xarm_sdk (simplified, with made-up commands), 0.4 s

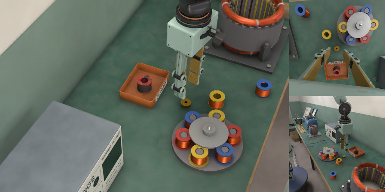R 531 548 96, 0 0 -100, -98 22 0, 59. Camera -368 262 1066, 61 29 -74, 42 -91 -1
arm.set_servo_cartesian([531.3, 547.8, 96.5, 179.8, 0.2, -102.6])
arm.set_gripper_position(286)

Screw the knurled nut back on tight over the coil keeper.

arm.set_servo_cartesian([531.6, 546.5, 51.1, 179.7, 0.1, -102.7])
arm.set_gripper_position(259)
